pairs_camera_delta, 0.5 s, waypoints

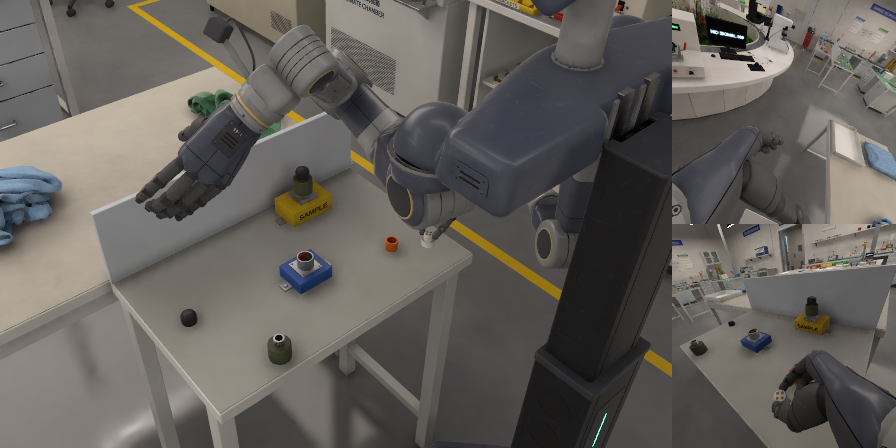R 211 17 1585, -36 93 -1, -86 -32 39, 6, tips 15 33 124, 15 63 125, 6 44 68, -10 40 59, -21 40 54. L -227 -77 948, -69 22 69, 31 -78 55, 96, tips 15 12 123, 21 -106 124, 4 -106 125, -13 -107 122, -28 -104 102. Base. Camera 1119, 0 -76 -64

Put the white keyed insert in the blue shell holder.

R: position x=-115 y=-2 z=-28 rotation rx=-0.4 ry=-2.1 rz=-1.6 grip=-6 thumb thumb_x=+1 thumb_y=+15 thumb_z=-4 index index_x=+2 index_y=-14 index_z=-5 middle middle_x=+0 middle_y=+1 middle_z=-4 ring ring_x=+0 ring_y=+1 ring_z=-2 little little_x=+0 little_y=+1 little_z=-2 | L: position x=-1 y=+0 z=+0 | base forward=+0 left=+0 turn_left=+0.0
